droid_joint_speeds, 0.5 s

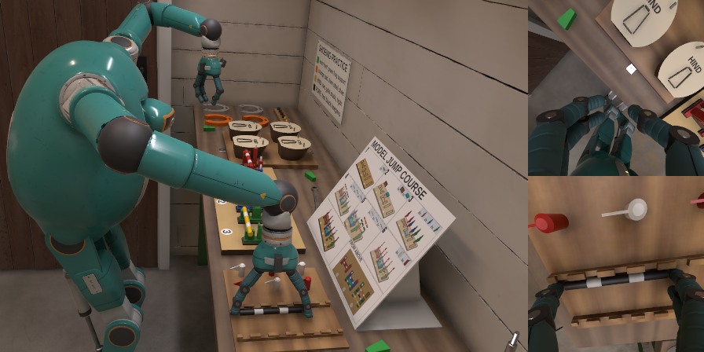R joints 61 94 -73 93 87 -69 21, 402 -557 25, 0 -18 -98, 100 -7 2, 126, tips 0 -75 145, 12 73 147, -12 74 147. L joints 88 103 -68 132 -72 86 4, 316 332 189, 1 0 -100, 70 -72 1, 28, tips 0 23 145, 12 -22 146, -12 -22 147. Torso joints 479. Base. Camera 203 -1318 685, 18 89 -42, 98 -16 9

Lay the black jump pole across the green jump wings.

[0.00, 0.00, 0.00, 0.00, 0.00, 0.00, 0.00, 0.04, 0.000, 0.012, 0.002, 0.000, -0.015, 0.000, 0.000, -0.018, 0.002, 0.00, 0.00, 0.00, 0.00, 0.00, 0.00, 0.00, 0.78, 0.000, 0.000, 0.000, 0.000, 0.000, 0.000, 0.000, 0.000, 0.000, 0.000, 0.000, 0.000, 0.000]
